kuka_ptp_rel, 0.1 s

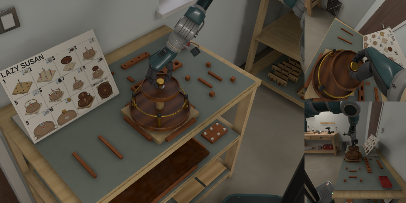R joints 102 58 -134 109 -129 25 -131, 522 -200 200, 0 -1 -100, 88 47 0, 34, tips 15 22 125, 23 70 126, 7 71 125, -10 40 66, -21 39 60. Torso joints 872. Base. Camera 511 788 1066, 3 -71 -70, -100 -4 0

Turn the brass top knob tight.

PTP_REL {A1 0.00, A2 0.05, A3 0.01, A4 0.03, A5 -0.01, A6 0.01, A7 -0.01}
GRIP(14.9)
SET_thumb({thumb_x 0.0, thumb_y 2.0, thumb_z 0.0})
SET_index({index_x 0.0, index_y -2.3, index_z 0.0})
SET_middle({middle_x 0.0, middle_y -2.1, middle_z 0.0})
